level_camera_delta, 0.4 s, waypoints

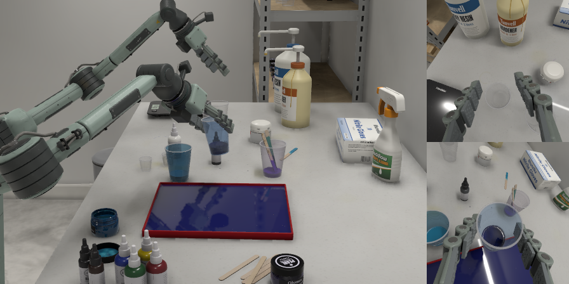R 1 413 1321, 49 63 60, 84 -16 -52, 57. L 11 373 1789, 58 76 31, 50 -3 -87, 57. Camera 573, 0 32 95, 100 1 0

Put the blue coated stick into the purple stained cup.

R526524428487494480498 L478498565506494501503
